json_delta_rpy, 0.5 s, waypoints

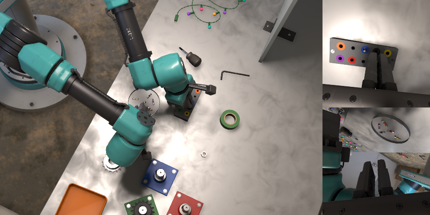R 791 -130 117, -27 73 -63, -52 -66 -54, 10. L 871 -2 51, 35 7 -94, 20 -98 0, 4. Camera 1059 -487 1371, -17 30 -94, 80 59 4

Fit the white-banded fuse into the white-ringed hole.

{"right": {"position": {"x": 0.0, "y": 0.1, "z": 0.0}}, "left": {"position": {"x": 0.5, "y": -0.4, "z": -11.3}, "grip": 0.00}}
